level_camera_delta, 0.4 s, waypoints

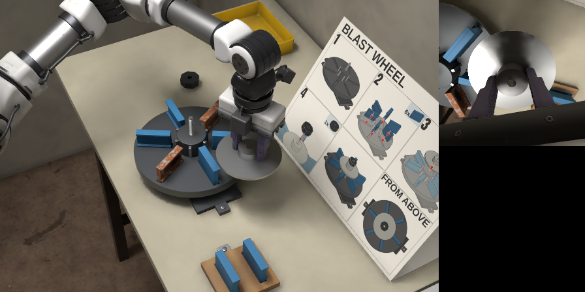R 54 893 823, -1 100 0, 83 1 -55, 42. Base. Camera 1036, 0 73 68, 100 0 0

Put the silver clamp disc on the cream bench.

R551565458500500499487
